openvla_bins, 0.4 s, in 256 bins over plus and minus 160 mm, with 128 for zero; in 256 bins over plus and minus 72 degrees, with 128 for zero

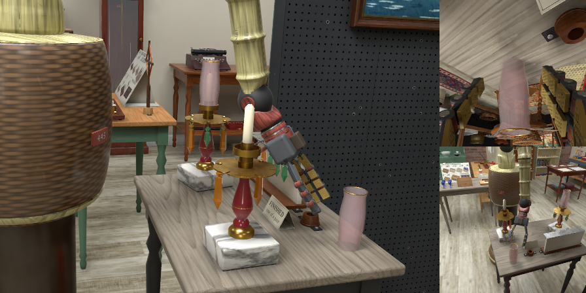R 228 127 1189, 52 85 4, 30 -23 93, 80. Base. Camera 524, 6 -96 -26

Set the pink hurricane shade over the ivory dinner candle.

132 134 128 128 129 129 154 128 128 128
